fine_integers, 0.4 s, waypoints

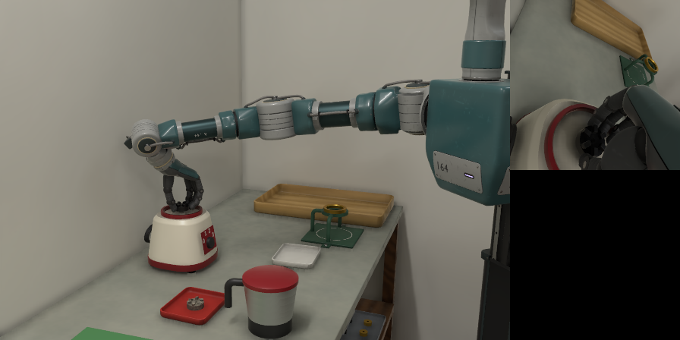R 536 -517 157, -1 -1 -100, -90 -43 1, 30, tips 14 25 124, 20 71 125, 3 69 125, -13 63 122, -27 66 109. Base. Camera 795 840 579, -32 -92 -23, -95 33 0
53583,-51731,15655,26502,-16661,-32,3046,1354,2476,12386,2038,7107,12527,300,6936,12549,-1280,6332,12201,-2723,6577,10906,0,0,0

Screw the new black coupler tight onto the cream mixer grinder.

53592,-51708,15645,26499,-16689,12,1640,1908,3849,12080,2022,6192,12325,364,6279,12336,-1281,6325,12204,-2712,6661,10907,-47,-5,-2
